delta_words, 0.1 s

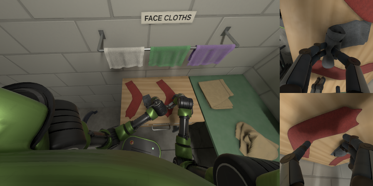R 259 767 351, -27 94 21, -61 0 -79, 84, tips 0 -51 146, 12 50 147, -12 50 147. L 113 783 312, 0 100 9, -9 -9 99, 5, tips 0 17 146, 12 -5 147, -12 -5 147. Base. Head 14 60. Camera 1637, 0 87 50, 100 0 0

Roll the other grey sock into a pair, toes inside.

R right 0 open 1t500500500i500500500m500500500 L left 2 up 8 away 8 tipnear 10 ccw 3 tipright 1 close 5t500470485i500523487m500523487 B500500500
